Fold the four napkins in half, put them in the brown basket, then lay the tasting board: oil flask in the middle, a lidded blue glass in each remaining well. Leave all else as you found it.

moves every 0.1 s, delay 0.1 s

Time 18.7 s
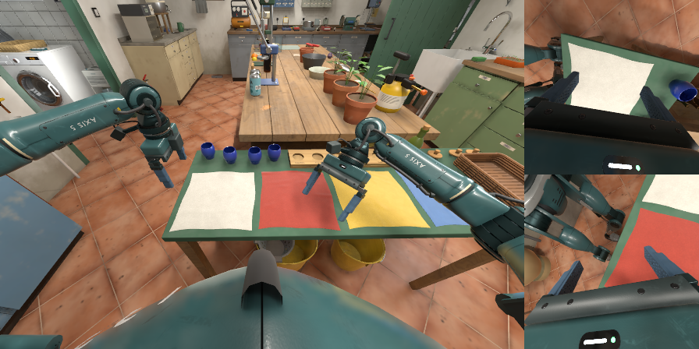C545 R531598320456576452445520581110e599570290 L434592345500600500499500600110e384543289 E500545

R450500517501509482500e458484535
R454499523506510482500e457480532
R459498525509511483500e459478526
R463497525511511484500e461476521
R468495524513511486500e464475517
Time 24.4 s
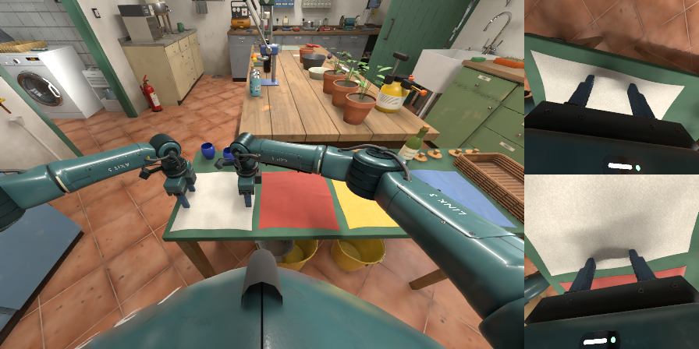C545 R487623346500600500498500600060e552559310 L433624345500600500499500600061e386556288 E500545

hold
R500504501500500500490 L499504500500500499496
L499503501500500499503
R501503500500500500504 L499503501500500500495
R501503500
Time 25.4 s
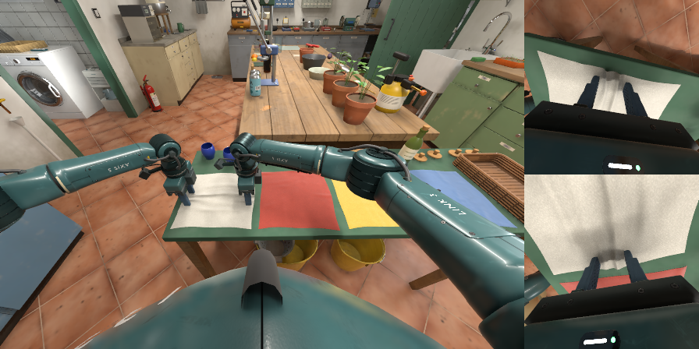C545 R486623345500600500498500600043e552559310 L433624345500600500499500600044e386556288 E500545

hold
R501503501500500500496 L499504500500500500494
hold
R501504501
L499503501
R501504501500500500493 L499503501500500500495
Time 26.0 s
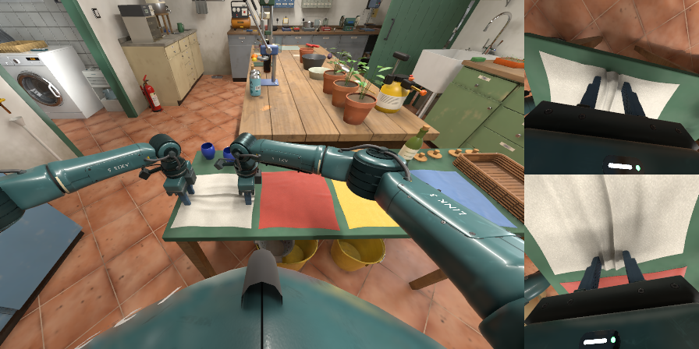C545 R486623345500600500498500600039e552559310 L433624345500600500499500600038e386556288 E500545

hold
L500504500
R501503501
R501503501500500500495 L500504500500500500494
R501504501
hold
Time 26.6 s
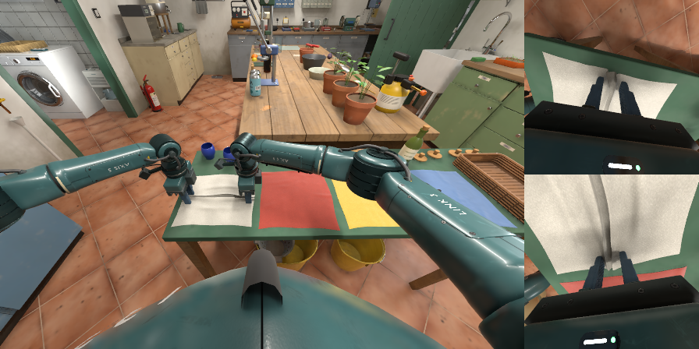C545 R486623346500600500498500600029e552559310 L433624345500600500499500600029e386556288 E500545

L499503501
R501504501500500500494 L499503501500500500494
hold
L500504500
R501503501
R501504501500500500495 L500504500499500499495
hold
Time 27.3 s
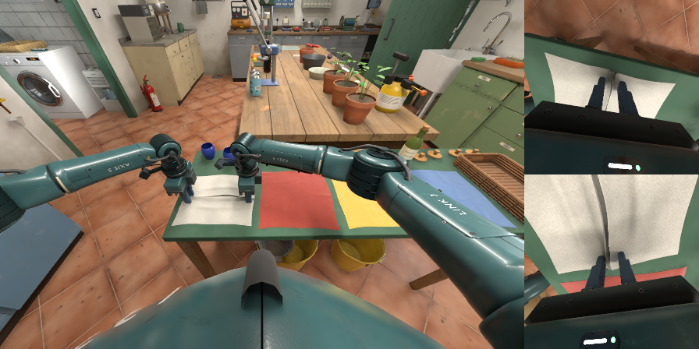C545 R486623345499600500498500600019e552559310 L433624345500600500499500600019e386556288 E500545

L499503500500500500500
hold
R501503501500501499493 L500504500500500500494
hold
R500504501500500500500
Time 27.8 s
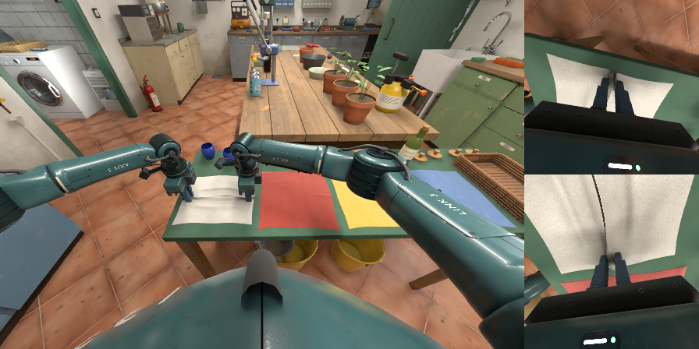C545 R487623346500600500498500600013e552559310 L433624345500600500499500600014e386556288 E500545

hold
R500504501500500500496 L499504500499500500496
hold
R501503500
L500504500500500500500
R501504501500500500497 L499504500500500500497
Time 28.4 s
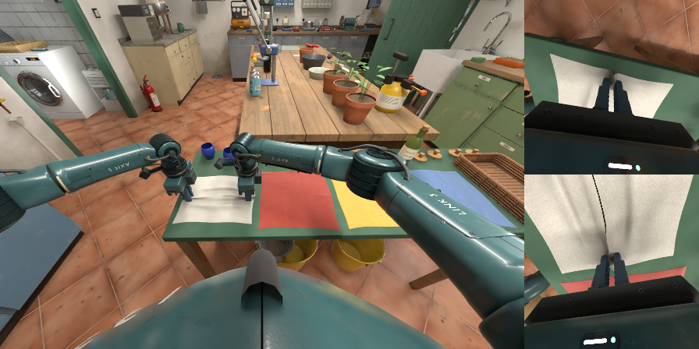C545 R486623345500600500498500600010e552559310 L433624345500600500499500600010e386556288 E500545

R501504501500500500497 L499504500500500500497
hold
R501503501
hold
R501504501
hold
hold
hold
hold
hold
hold
hold
L499503499
hold
R501503501 L499504500
hold
hold
R501504501
hold
hold
hold
hold
hold
hold
hold
R501503501
hold
R501504501
hold
hold
hold
hold
hold
hold
hold
hold
hold
hold
hold
R501503501
hold
R501504501
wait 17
R501502501 L499502500
R501500501 L499500500
R501497501 L499497500
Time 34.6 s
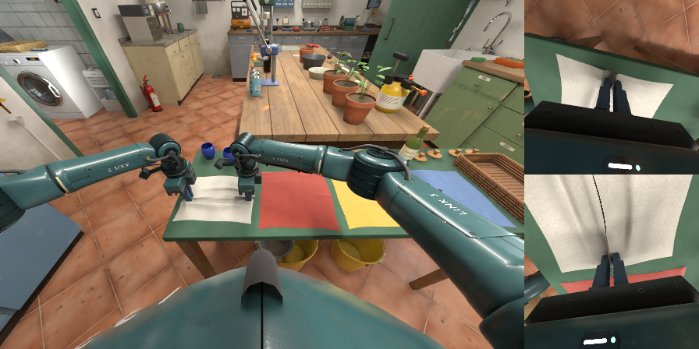C545 R486623345500600500498500600008e552559310 L433624345500600500499500600007e386556288 E500545

R501493501 L500493500
R501490501500500499495 L499489500500500500495
R501487501 L499487500
R500485501 L500486501
R501485502500501500500 L500485502
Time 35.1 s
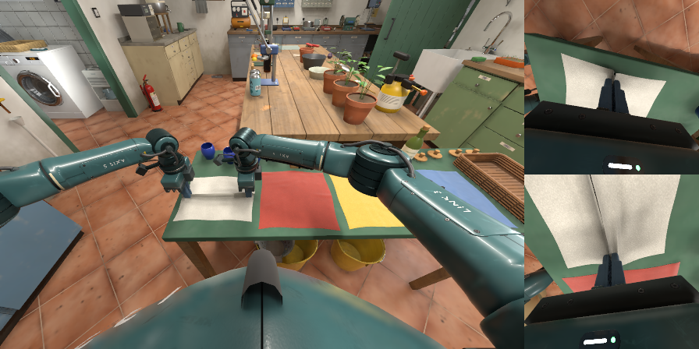C545 R487618346500600500498500600003e553556311 L433619345500600500499500600003e386554288 E500545

R501485502 L499484502
R501485502 L499485502
R500485503 L499486502
R500486503 L499486503
R501487503 L499486503
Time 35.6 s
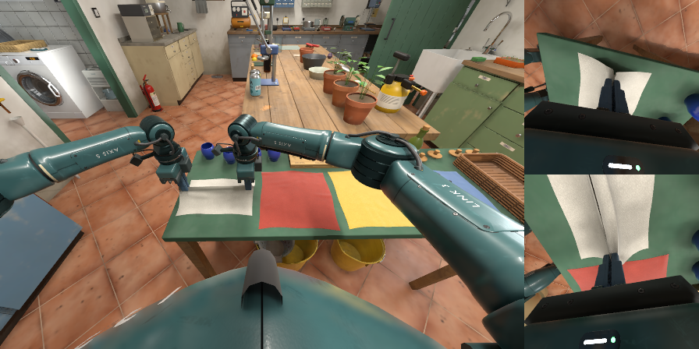C545 R487609347500600500499500600003e553552311 L433610346500600500499500600003e385551288 E500545

R501487504501500500500 L500486504501500500500
R501487505502500500500 L500487505502500500500
R500487506503500499500 L499488506502500500500
R500487508503500499500 L499488508503500500500
R500488510503500500500 L499487510503500501500
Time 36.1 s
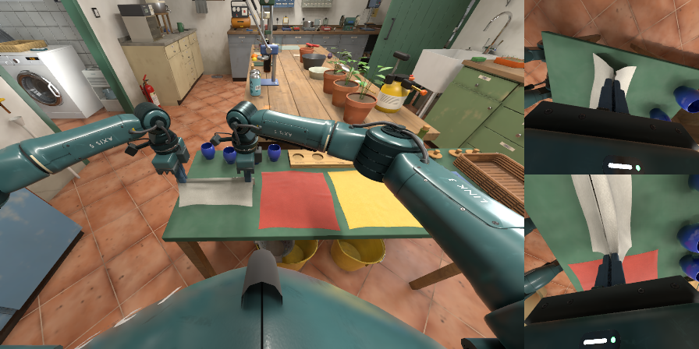C545 R487602350500600503499497600003e552547312 L433603349501600503499497600003e385548289 E500545

R501489511503500500500 L500488511503500501500
R501488512504500500500 L500488512503500500500
R500488513504500500500 L499489512503500500500
R500489513503500500500 L499489513503500500500
R500490513503501499500 L499490513503500501500
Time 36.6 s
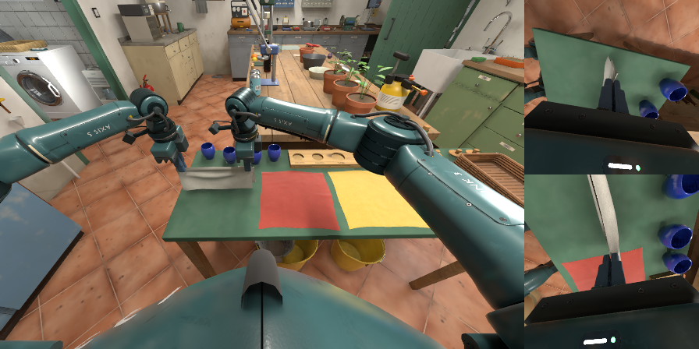C545 R487595357500600510499490600003e551543312 L433596356501600509499491600003e388546292 E500545

R500492512 L500492512503500501500
R500494510502500500500 L499493510503500500500
R500494509 L499494508
R501496507502500500500 L500496506501500500500
R501498504 L500498504
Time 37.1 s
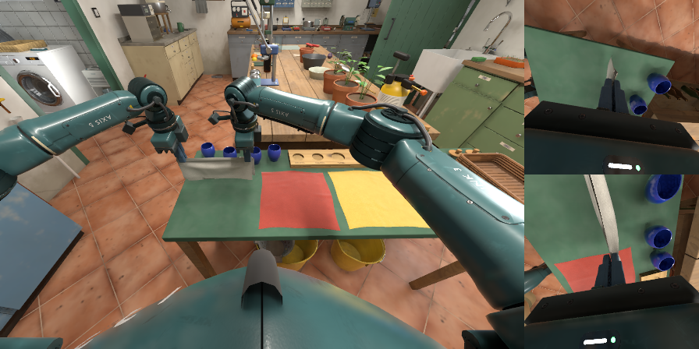C545 R487591362500599513499487599003e548541312 L433592361501599513499487599003e389545293 E500545

hold
hold
R500500500
hold
hold
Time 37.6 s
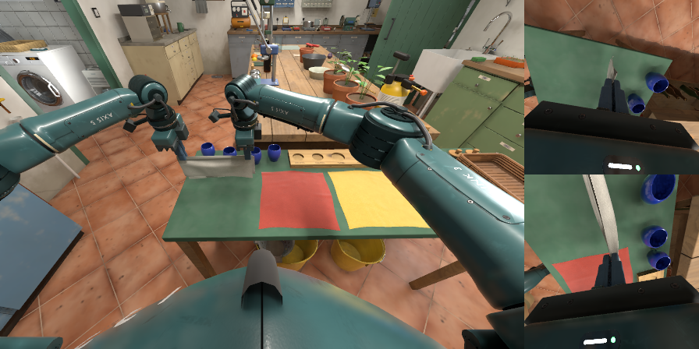C545 R487591362500599514499486599003e548541312 L433592361500599513499487599003e390545294 E500545

hold
hold
hold
hold
hold
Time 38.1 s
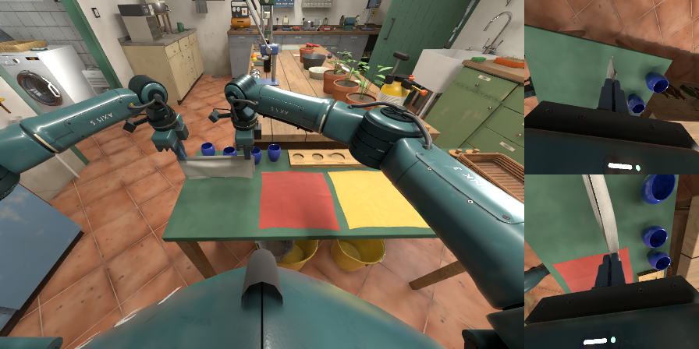C545 R487591362500599514499486599003e548541312 L433592361500599513499487599003e390545294 E500545

hold
hold
hold
hold
hold
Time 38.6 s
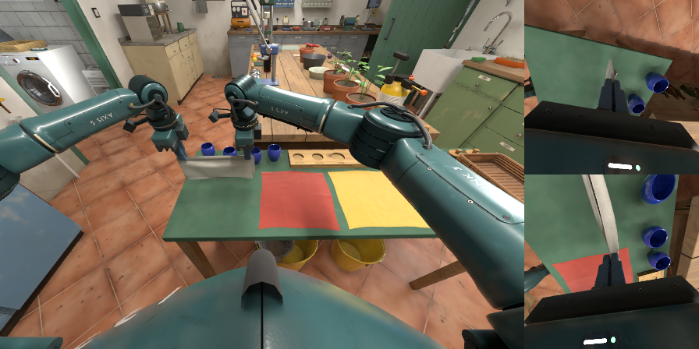C545 R487591362500599514499486599003e548541312 L433592361500599513499487599003e390545294 E500545

hold
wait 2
R500501500 L499501500501500501500
R500502499501500500500 L500502499
R500504498502500500500 L500504498502500500500
R500505497503500500500 L500506498503500500500
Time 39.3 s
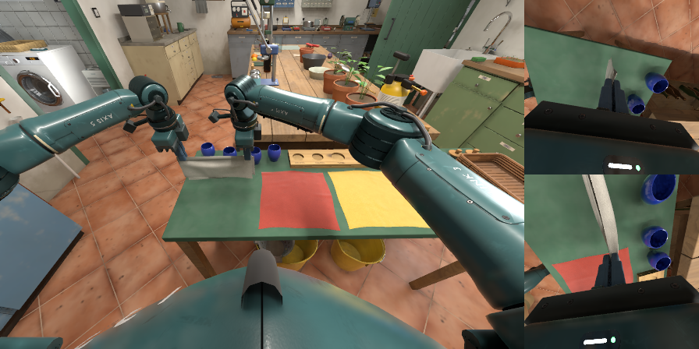C545 R486592362500599515499485599003e549541312 L433593361500599514499486599003e389545293 E500545

R500507496503499500500 L500507497504499500500
R500508495504500500500 L500508496504499500500
R500510494505500500500 L500510494505500500500
R500511493505500500500 L500511493505500501500
R499511491504500500500 L500510491505500501500
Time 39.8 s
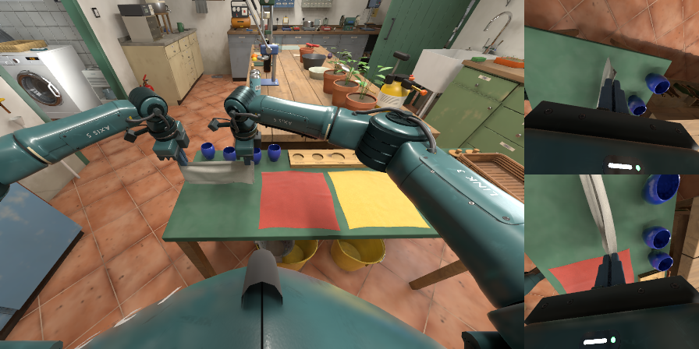C545 R487596359500598522499478598003e554544312 L433597359499598522498478597003e385548289 E500545

R500510490503500500500 L500510490504500500500
R500510489504500500500 L500511489504500500500
R500510488504500500500 L501511489504500500500
R500510487504500500500 L501510488504500500500
R500510487504500500500 L500510487504500500500
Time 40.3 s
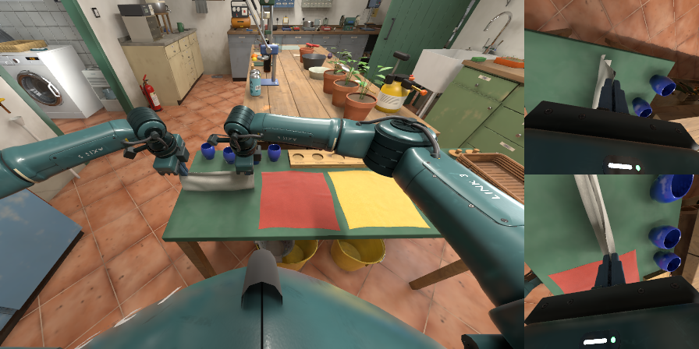C545 R486602353500596529499471596003e557547312 L433603353499595530498470595003e380550283 E500545

R500510487503500500500 L500510487503500500500
R500510487503500500500 L500510487503500500500e493501490
R500510488504500500500 L500510488504500500500e493500490
R500510488504500500500 L500510488504500500500
R500510488504500500500 L500510488503500500500
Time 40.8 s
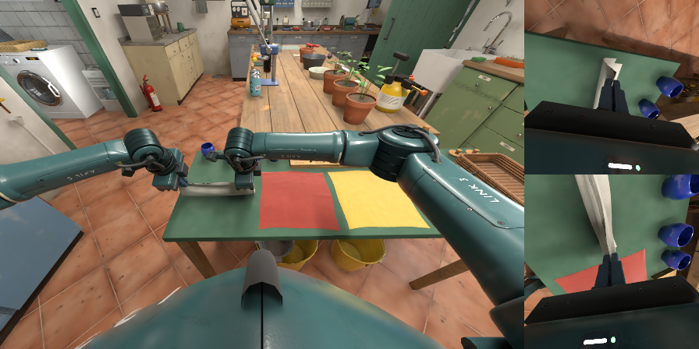C545 R486608346500593536499464593003e560549312 L433609346499593537498463593003e376551277 E500545

R500509489503500500500 L500510489503500500500
R500509489503499500500 L500510489504500500500
R500510488504499500500 L500510488504500500500
R500510488504500500500 L500510489503500500500
R501510489503501500500 L500509489503500500500
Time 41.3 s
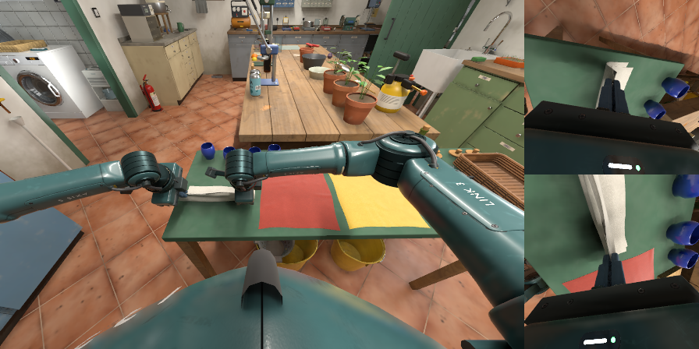C545 R486613340500590543498457590003e561552311 L434614339499590543499457590003e374553272 E500545

R500509490503500500500 L500509489503500500500
R500509490503500500500 L500509490503500500500
R500508491503500500500 L500509491503500500500
R500507491502500500500 L500508492503500500500
R500506493502500500500 L500506494503500500500
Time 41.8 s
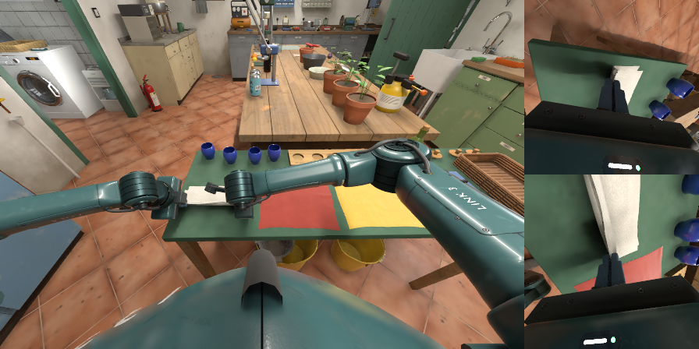C545 R487618335500588548499452588003e560555310 L434619334499588548499452588003e372555268 E500545

R500505495502500500500 L500504495
R500503497 L500503496501500500500
R500502498501500500500 L500502497
L500501499
hold
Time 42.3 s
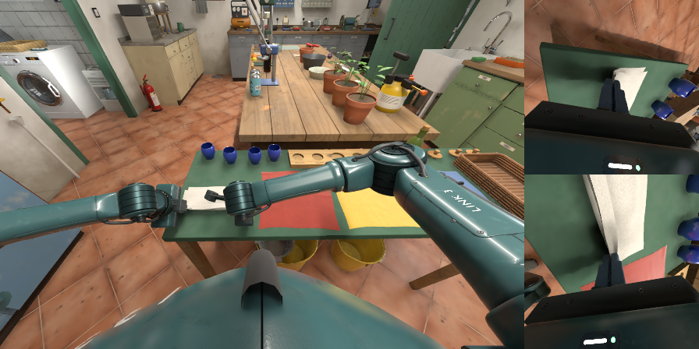C545 R487620332500587550499450586003e560557310 L434621332499586550499450586003e372556267 E500545

R500500500
hold
hold
R500500500500500500521 L500500500500500500522
hold
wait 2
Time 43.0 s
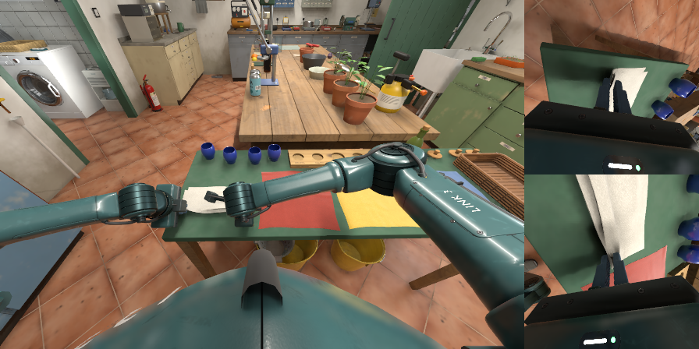C545 R487620332500587550499450587017e560557310 L434621332499587550499450586017e372556267 E500545

hold
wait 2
R500499499 L500499499
R500497497 L500497498
R500495496 L500495496
R501493494 L500493494
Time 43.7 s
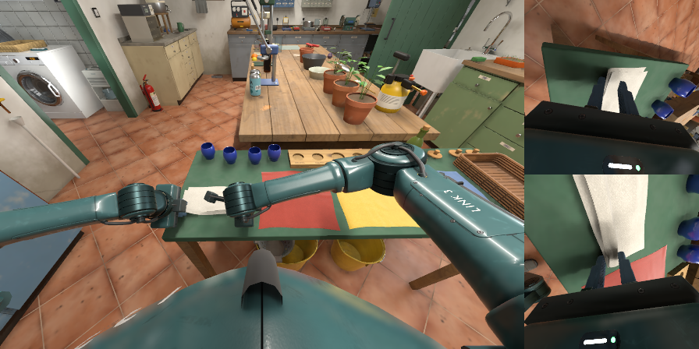C545 R487619331500587550499450586024e560556310 L434620331499586550499450586025e371555266 E500545

R500490493 L500490493
R500488492 L500488492
R500487492 L500487492
R500486494500500500505 L500487493500500500504
R501486496498500500500 L501486496499500500500
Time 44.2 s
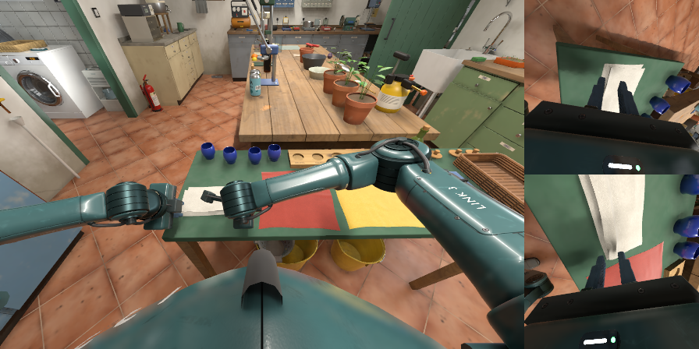C545 R487613328500586550499450586025e560553311 L434614327499586550499450586025e370553264 E500545

R502486498496500500510 L502485498497500500514
R506485501495500500500 L507484501495500500500e504493512
R511484504494500500511 L511484503493500500511
R515485506493500500500 L515486506492500500500
R518487507492500500508 L518488507492500500508
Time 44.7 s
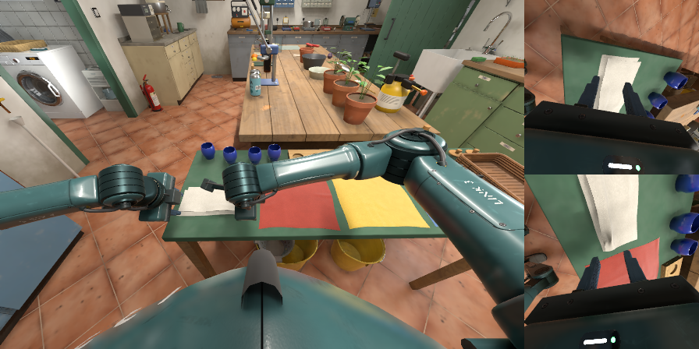C545 R491604328499591541499459591048e566548311 L438605328499591541498459591048e372550271 E500545

R519493507493500500500 L519492506493501500500
R520497507493500500500 L521495506493501500500
R523499507493501500500 L524498508494500500500
R527500508494501500500 L527501509494500500500
R531502509495501500500 L530502509494501500500
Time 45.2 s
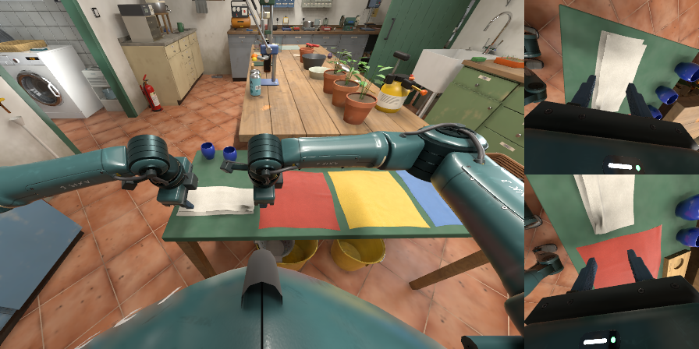C545 R502601331499595530499470595055e578547308 L449602331499595530499470595055e383551285 E500545

R534502509494501500500 L534501510495501500500e529501529
R537502510494501500500 L537501511495501500500
R539502511495501500500 L538502511494501500500
R540503511494500499500 L540502511494501500500
R540503510494500499500 L540502511495500500500
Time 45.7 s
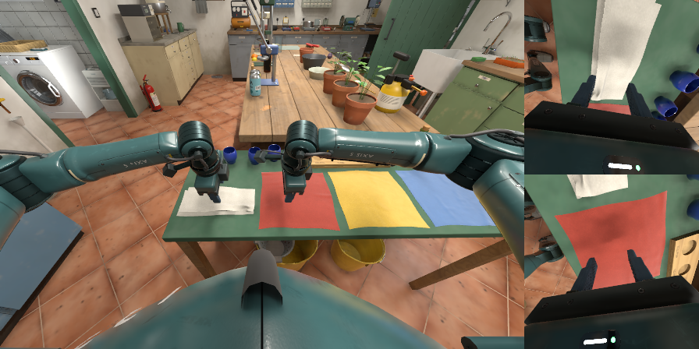C545 R522603337499598520501480598055e594547301 L469604337500598519501481598055e402553301 E500545

R539503510494501500500 L539502511495500499500
R537503509494501500500 L537502510494501499500
R535503509494501500500 L535503510494501500500
R532503508494501500500 L532503509495501500500
R528504506495501500500 L527503508495501500500
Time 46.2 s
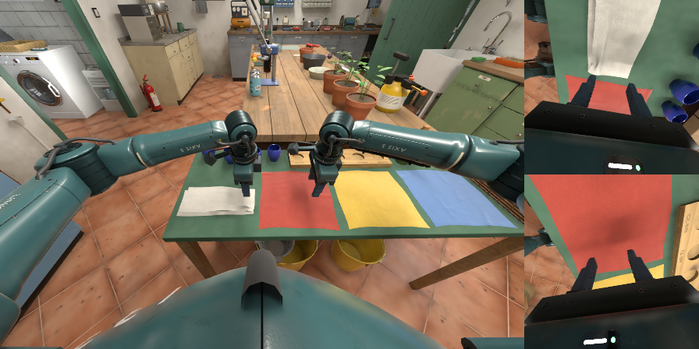C545 R542604342499600508502492600055e605546294 L489605343500600508502492600055e423554309 E500545

R523504505495501499500 L523504506495501500500
R517504504496500499500 L517505505496500499500
R512506503497500500500 L512506503497500499500
R509510503 L509510503
R507513503 L507513503
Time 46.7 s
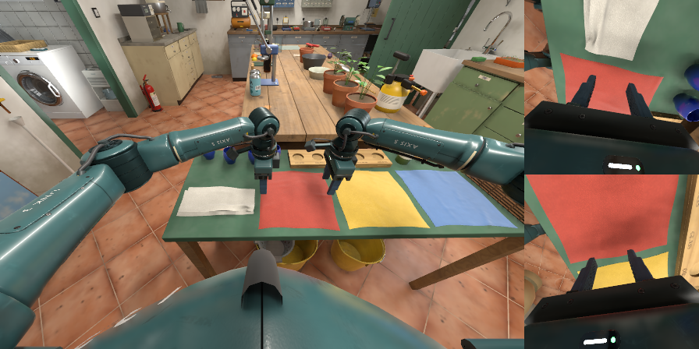C545 R552607344499600500503500600055e607547292 L500608345500600500503500600055e434556311 E500545

R506515502 L505514502
R504514501 L504514502
R502512500 L503513501
R501510500 L501510501
R501506501 L500506500
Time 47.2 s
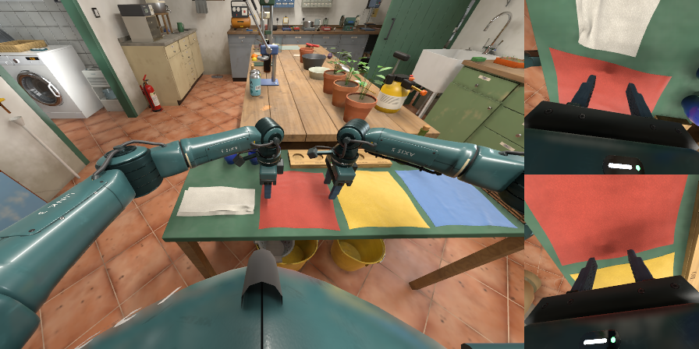C545 R555615345499600500503500600055e607550291 L502615346500600500503500600055e436559310 E500545

R500503501 L501504500
R500502500
hold
hold
hold
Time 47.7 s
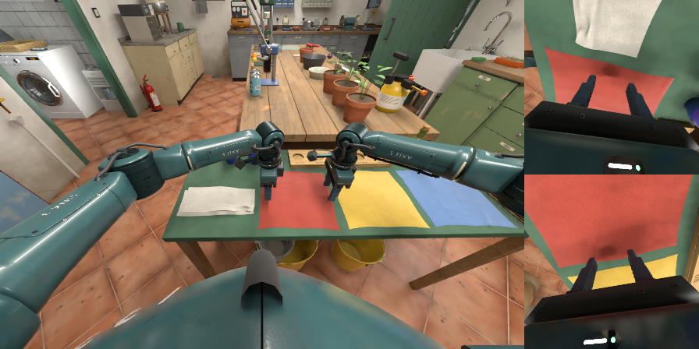C545 R555616345499600500503500600055e607551291 L502617346500600500503500600055e437559310 E500545

R500503500499500500495 L499503500500500500495
R500506500499500500489 L499506501500500500489
R499508500 L500508501
R499509500500500499496 L500508500500500500496
R500509500 L500508501
R500507500 L499507501
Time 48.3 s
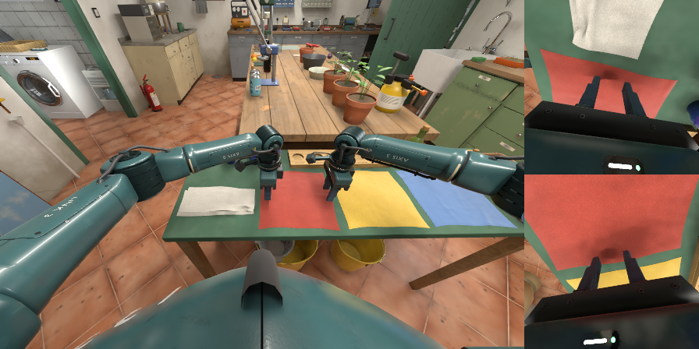C545 R555620345500600499503501600041e606553292 L502620347500600500503500600040e437561310 E500545

L500504500
hold
hold
R501501500 L500501500
R501502500 L500502500
R500503500 L500503500
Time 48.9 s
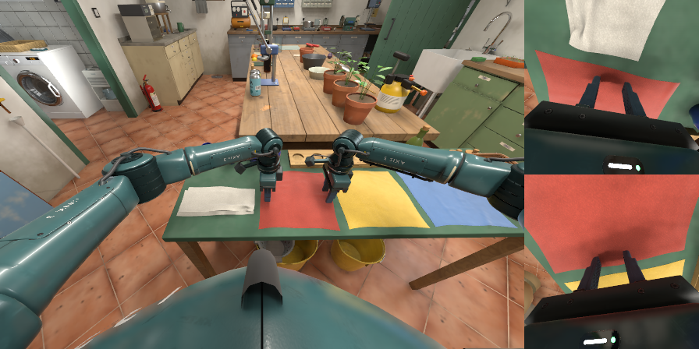C545 R555621345500600499503501600041e606553292 L502622347500600500503500600040e437562309 E500545

R500504500 L500503500
R500504500 L500504500
R500503500 L500504500
R499503500 L500503500
R499503500 L500503500
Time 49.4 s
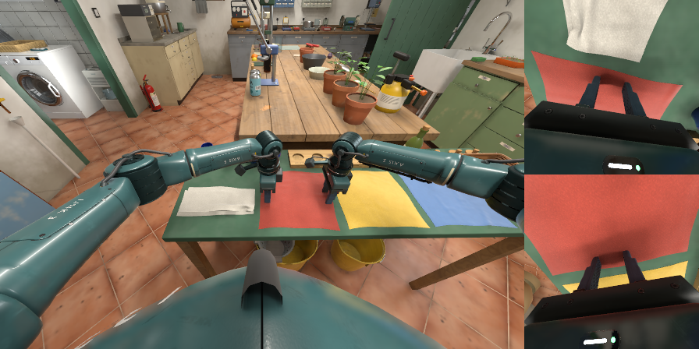C545 R555623345500600499503501600041e605554292 L502624347500600500503500600040e437562309 E500545

R500503500 L500503500
R500504499 L500504500
hold
hold
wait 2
R500503500499500500490 L500503500500500500490
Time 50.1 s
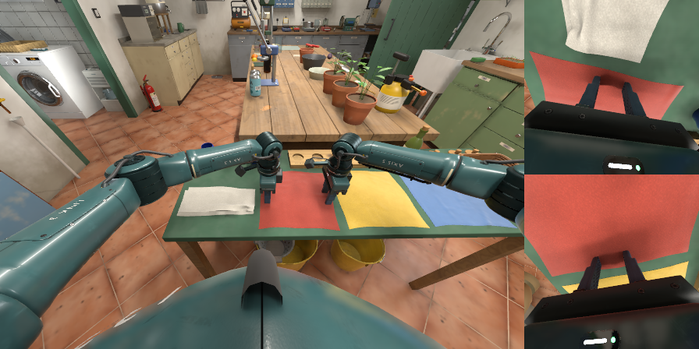C545 R555623346500600500503500600041e605554292 L502625347500600500503500600040e438563309 E500545

R500503500499500500490 L500503500500500500490
L500503500500500500490
hold
R500504499500500500493 L500503501500500500493
hold
